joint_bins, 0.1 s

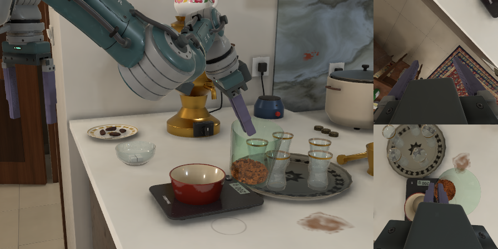R joints 27 35 -15 86 20 -83 59, 444 -368 186, 41 -26 -87, -73 -67 -14, 8. L joints 68 11 -85 110 70 -97 97, 242 -1 219, 0 0 -100, 0 -100 0, 80. Torso joints 846. Camera -350 -593 419, 88 40 -27, 41 -91 1

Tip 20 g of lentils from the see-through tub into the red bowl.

127 126 129 134 130 132 139 1 128 128 128 128 128 128 128 255 128
